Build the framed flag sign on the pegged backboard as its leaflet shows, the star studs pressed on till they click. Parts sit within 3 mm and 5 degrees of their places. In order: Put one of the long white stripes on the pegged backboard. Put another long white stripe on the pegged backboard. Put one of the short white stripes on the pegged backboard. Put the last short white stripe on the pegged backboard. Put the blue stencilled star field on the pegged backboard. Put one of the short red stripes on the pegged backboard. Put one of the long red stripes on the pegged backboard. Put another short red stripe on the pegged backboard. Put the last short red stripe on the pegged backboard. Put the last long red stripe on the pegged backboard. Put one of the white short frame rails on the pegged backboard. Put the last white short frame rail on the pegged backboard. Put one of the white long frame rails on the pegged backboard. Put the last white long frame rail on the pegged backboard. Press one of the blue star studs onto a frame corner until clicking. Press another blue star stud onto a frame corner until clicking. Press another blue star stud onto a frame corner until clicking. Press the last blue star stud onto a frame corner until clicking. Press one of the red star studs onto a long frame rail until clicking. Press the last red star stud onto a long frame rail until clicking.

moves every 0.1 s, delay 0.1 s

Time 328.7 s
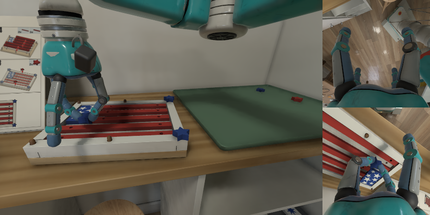C524 R462529307500600500400500506013t500487622i575500622m500513622r425500622e531484334 L410498237500600500579500561126t500573623i573500623m500427623r427500623e370466182 E462524

R461500478500489500500
R470502482501493500500
R482504489501496501500
R491505494500497501500
hold
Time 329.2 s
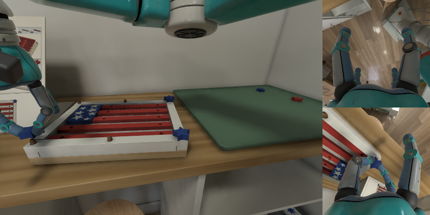C524 R445531298500600500400500490013t500487622i575500622m500513622r425500622e513483324 L410498237500600500579500561126t500573623i573500623m500427623r427500623e370466182 E462524

R500500499
hold
hold
hold
R500499500501502500500
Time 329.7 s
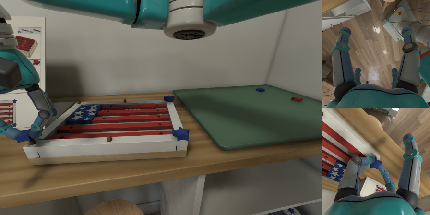C524 R444532298500600500401500490013t500487622i575500622m500513622r425500622e512484323 L410498237500600500579500561126t500573623i573500623m500427623r427500623e370466182 E462524

R500500500501503500500t500511494i501500500m500485492
R500501499501502500500t500516491m500478487r499500500
R500503499t500516490m500478486
R500504499t500516490m500477486
R500504500i501500499r501500500
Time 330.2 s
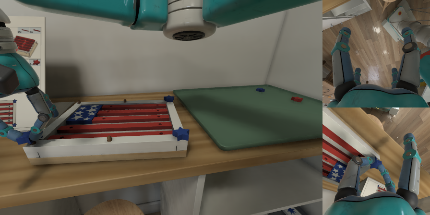C524 R444533298500600501400500492012t500488622i576500622m500513622r424500621e512484323 L410498237500600500579500561126t500573623i573500623m500427623r427500623e370466182 E462524

R501504500
R501504500
R501504500i499500500m500477485
R500505500t500519488m500473481
R500507500t500521485m500469476
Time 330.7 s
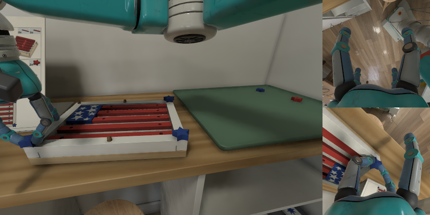C524 R444535298500600501400500492011t500488621i576500621m500513622r425500622e512486323 L410498237500600500579500561126t500573623i573500623m500427623r427500623e370466182 E462524

R501508501t500524482m500466472
Rt500527479m500464468
R501507501500500499500t500529476m500461463
hold
hold
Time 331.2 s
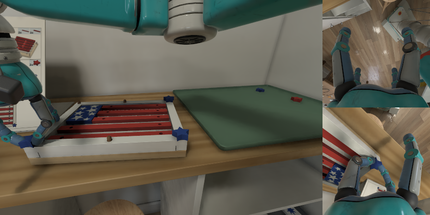C524 R444536298499600501400500492011t500488621i575500622m500512621r425500622e512486323 L410498237500600500579500561126t500573623i573500623m500427623r427500623e370466182 E462524

R501503500
R501499499t500523484m500468475
Rt500508495m500487493
Rt500499500m500501500
Rt500498500m500502500
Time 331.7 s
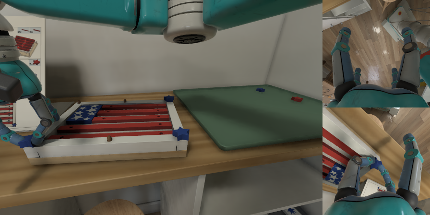C524 R444535298500600501400500492012t500487621i575500622m500513622r425500622e512486323 L410498237500600500579500561126t500573623i573500623m500427623r427500623e370466182 E462524

Rt500497500m500503500
Rm500502500
Rt500497500i503500499m500503500r497500499
Rt500499500
R501496500t500498501i510500494m500503501r490500495
R501489500t500497501i513500492m500503501r488500493
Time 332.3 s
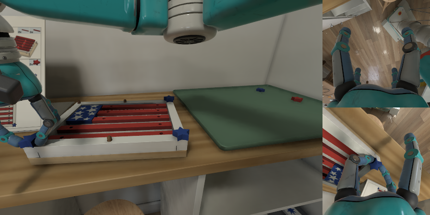C524 R444536298500600501400500492021t500483621i578500621m500517622r423500621e512486323 L410498237500600500579500561126t500573623i573500623m500427623r427500623e370466182 E462524

R503482501t500497501i513500492r489500493
R512482507500502500500i511500492r490500493
R524486514500504500500i507500494r492500494
R535491522500505500500i505500496m500501500
R542496527501506500500r496500497e542499523
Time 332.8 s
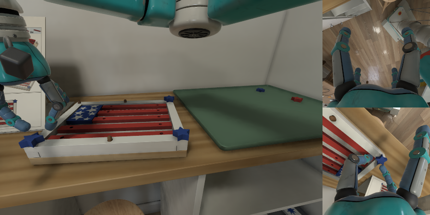C524 R450529301500600501400500495026t500480623i593500611m500520623r408500612e517483327 L410498237500600500579500561126t500573623i573500623m500427623r427500623e370466182 E462524

R546499529501507500500r497500498e547498522
R547501529500508500500
R546501529500509500500t500499500
R546501529501509500500
R546501529501509500500
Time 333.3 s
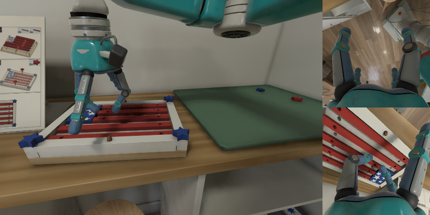C524 R474529317500600502400500509027t500480623i596500609m500521623r404500608e543483337 L410498237500600500579500561126t500573623i573500623m500427623r427500623e370466182 E462524

R546501529501510500500
R546501529501510500500
R546501529501511500500
R546501529501511500500
R546501529501511500500
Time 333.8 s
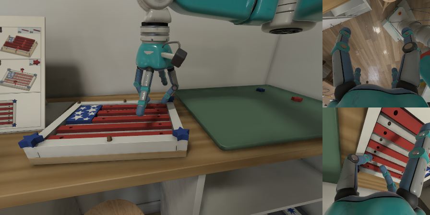C524 R501530335500600504405499530028t500479623i596500609m500521623r404500609e576480337 L410498237500600500579500561126t500573623i573500623m500427623r427500623e370466182 E462524

R546500529501512500500
R546501529501512500500
R546501529501512501500
R546501530501512501500e534481484
R546500530501511500500
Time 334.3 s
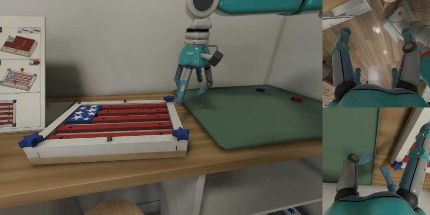C524 R524532349500600506413497549028t500479623i596500609m500521623r404500609e595474331 L410498237500600500579500561126t500573623i573500623m500427623r427500623e370466182 E462524

R546501529502511500500
R546501528502512501500
R547500529501512501500
R546501529501511501500
R546501529501511501500
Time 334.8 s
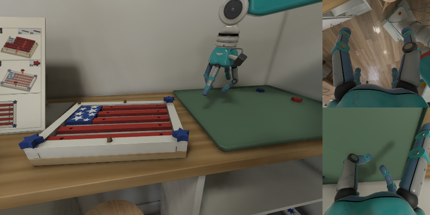C524 R549533365500600507425495566028t500479623i596500609m500521623r404500609e608465322 L410498237500600500579500561126t500573623i573500623m500427623r427500623e370466182 E462524

R546501529501510501500
R547501529501510500500
R547501529502510500500
R546501529502509501500
R546501528501509501500
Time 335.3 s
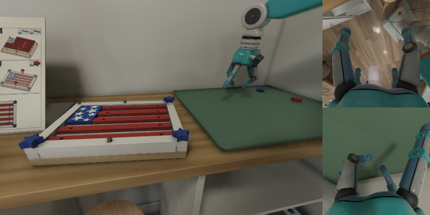C524 R577535383500600509441492581028t500479623i596500609m500521623r404500609e612462317 L410498237500600500579500561126t500573623i573500623m500427623r427500623e370466182 E462524

R545501528501508500500
R545501528501507500500
R543501527501507500500
R538500524501506500500
R531500519501504500500
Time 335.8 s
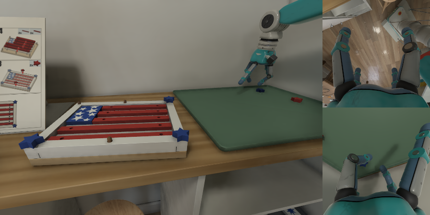C524 R599536397500599510453491588028t500479623i596500609m500521623r404500609e609469321 L410498237500600500579500561126t500573623i573500623m500427623r427500623e370466182 E462524

R522500513501503500500
R513500507
R506499503
hold
hold
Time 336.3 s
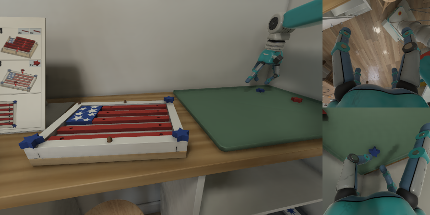C524 R609536404500599511456490589028t500479623i596500609m500521623r404500609e603475326 L410498237500600500579500561126t500573623i573500623m500427623r427500623e370466182 E462524

hold
R499505496
R498511492
R499516493
R500517497e501504498
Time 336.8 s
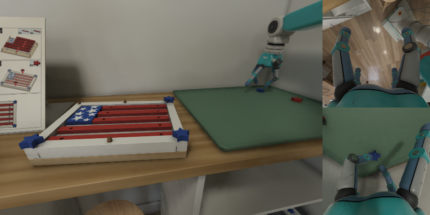C524 R608540402501599511457490590028t500479623i596500609m500521623r404500609e605475324 L410498237500600500579500561126t500573623i573500623m500427623r427500623e370466182 E462524

R499514499e498504501
R500507500
R501503499
hold
Rt500500501
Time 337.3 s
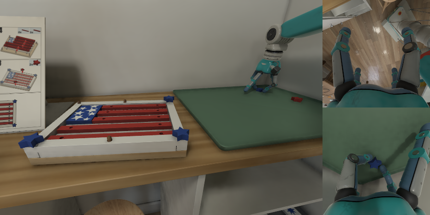C524 R608545401500599511457490590028t500480622i596500609m500521623r404500609e605476324 L410498237500600500579500561126t500573623i573500623m500427623r427500623e370466182 E462524

hold
hold
R500499500t500499501
R500499500501500500500
hold
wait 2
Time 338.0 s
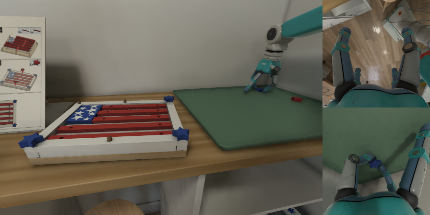C524 R608545401501599512457490589027t500480623i596500609m500521623r404500609e606476324 L410498237500600500579500561126t500573623i573500623m500427623r427500623e370466182 E462524

Rt500505500m500496500
hold
Rt500506500m500496500
Rt500504500m500495500
Rt500503500m500495500
Rt500505498m500493497
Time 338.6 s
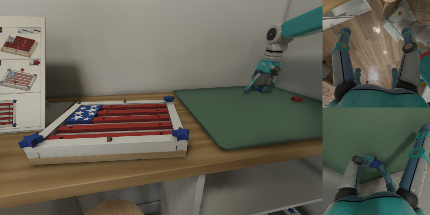C524 R608545401501599512457490589017t500486623i596500609m500517623r404500609e606476324 L410498237500600500579500561126t500573623i573500623m500427623r427500623e370466182 E462524

Rt500514492i498500502m500481489r502500502
Rt500519487i495500505m500474482r506500505
Rt500516490i494500505m500479487r507500505
Ri494500505r506500505
Rt500516491i495500504m500477486r505500504
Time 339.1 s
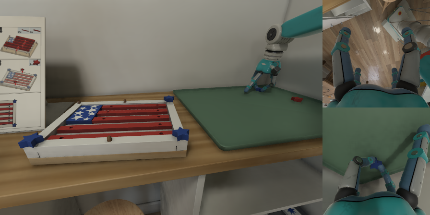C524 R608545401501599512457489589012t500488622i592500612m500514622r408500613e606476324 L410498237500600500579500561126t500573623i573500623m500427623r427500623e370466182 E462524

Rt500517490i495500504m500477485r506500504
hold
R499494499
R497486498t500516490i498500501m500478486r504500502
R487482496500498500500r505500503
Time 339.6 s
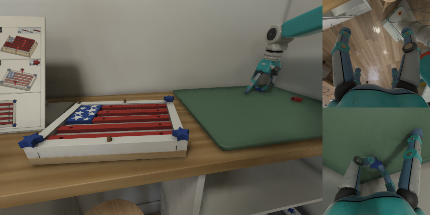C524 R608544401501599512457490589012t500488622i586500617m500514622r416500618e607474323 L410498237500600500579500561126t500573623i573500623m500427623r427500623e370466182 E462524

R470484492500496500500
R457488490499494500500t500516491i497500502m500478487r504500502
R450492489499493500500
R447494489499492500500
R446495488499490500500t500515491m500479487r502500501
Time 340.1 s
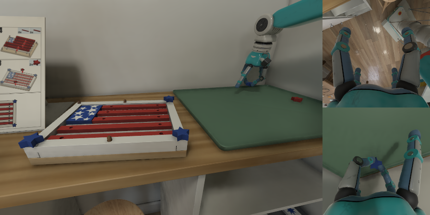C524 R590538397500599511449490586012t500488623i583500619m500514622r422500621e608470322 L410498237500600500579500561126t500573623i573500623m500427623r427500623e370466182 E462524

R446496488499489501500i500500499m500480488r502500501
R446496489500489501500
R446496488500489500500t500514492i500500499m500481489e484503511 Le500500499
R446496487499488500500i496500502
R446496486499488500500t500513492i494500503
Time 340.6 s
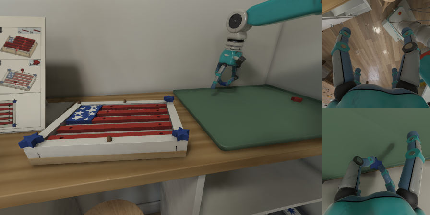C524 R561536391498599511433491574012t500488623i581500619m500514622r424500622e602471326 L410498237500600500579500561126t500573623i573500623m500427623r427500623e370466182 E462524

R447496486499488500500
R448495485499487500500
R448496484500487500500
R448496483500487500500
R448496482500486500500
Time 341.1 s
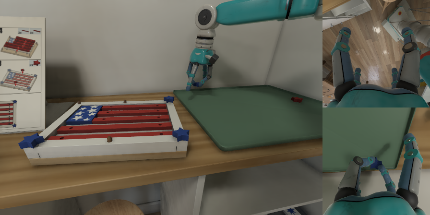C524 R532534384496600509418492556012t500488623i576500622m500514622r424500622e590476333 L410498237500600500579500561126t500573623i573500623m500427623r427500623e370466182 E462524

R449496481500486500500e468503510
R449495479500487500500
R449495478500487500500
R450496477500487500500
R451496477500487501500
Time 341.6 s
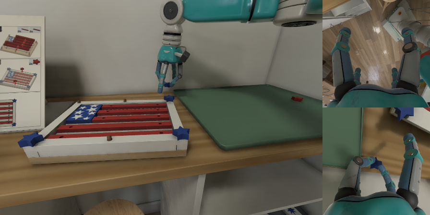C524 R503532373494600507406492533012t500488623i576500622m500514622r424500622e572478338 L410498237500600500579500561126t500573623i573500623m500427623r427500623e370466182 E462524

R451495476500488501500
R451495475500488500500
R451495474500488500500
R451496474500489501500
R452496474501490501500
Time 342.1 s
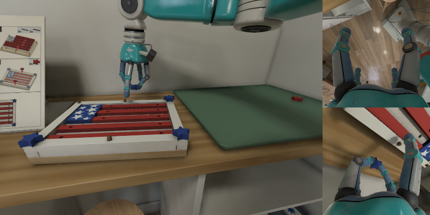C524 R476530360493600505401492510012t500488623i576500622m500514622r424500622e550480339 L410498237500600500579500561126t500573623i573500623m500427623r427500623e370466182 E462524

R452496474501491500500e456497488
R452496474500492500500e454495485
R456498477500493501500e458496484
R464501481500495501500
R474502487501497501500
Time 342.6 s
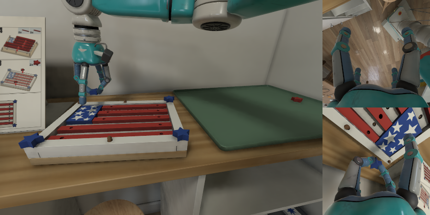C524 R449530347491600504401492494012t500488623i576500622m500514622r424500622e526479332 L410498237500600500579500561126t500573623i573500623m500427623r427500623e370466182 E462524

R485504493501498500500
R494504497500499500500
hold
R501499499
hold
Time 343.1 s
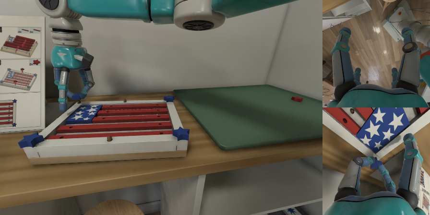C524 R441532343491600504401492490012t500488623i576500622m500514622r424500622e517480327 L410498237500600500579500561126t500573623i573500623m500427623r427500623e370466182 E462524

hold
R500500500t500514491
R500501499501500499500
R500502498502501498500t500522485i502500499m500470479r499500499
R500502499t500530475m500461463
